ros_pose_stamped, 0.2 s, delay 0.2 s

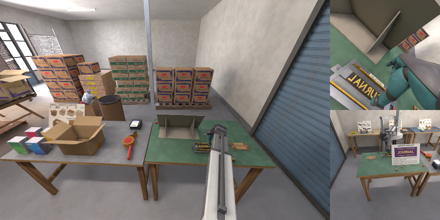R 610 -392 80, -2 -1 -100, 97 -24 -2, 64, tips 16 -8 122, 17 103 119, 6 38 89, -9 33 83, -19 33 77. Base. Camera 41 145 786, 83 -23 -51, -27 -96 0
pose: {position: {x: 0.6103, y: -0.3919, z: 0.0798}, orientation: {x: -0.786, y: -0.618, z: 0.010, w: 0.003}}
gripper: {position: 0.0637}
thumb: {thumb_x: 0.0155, thumb_y: -0.0084, thumb_z: 0.1222}
index: {index_x: 0.0167, index_y: 0.1030, index_z: 0.1188}
middle: {middle_x: 0.0061, middle_y: 0.0376, middle_z: 0.0894}
ring: {ring_x: -0.0092, ring_y: 0.0329, ring_z: 0.0834}
little: {little_x: -0.0193, little_y: 0.0332, little_z: 0.0767}
base: {forward: 0.0000, left: 0.0000, turn_left: 0.000}

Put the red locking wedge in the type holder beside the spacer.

pose: {position: {x: 0.6130, y: -0.3725, z: 0.0798}, orientation: {x: -0.794, y: -0.608, z: 0.009, w: 0.003}}
gripper: {position: 0.0565}
thumb: {thumb_x: 0.0145, thumb_y: -0.0027, thumb_z: 0.1220}
index: {index_x: 0.0148, index_y: 0.0973, index_z: 0.1206}
middle: {middle_x: 0.0067, middle_y: 0.0365, middle_z: 0.0867}
ring: {ring_x: -0.0092, ring_y: 0.0318, ring_z: 0.0785}
little: {little_x: -0.0180, little_y: 0.0320, little_z: 0.0706}
base: {forward: 0.0001, left: 0.0002, turn_left: 0.000}
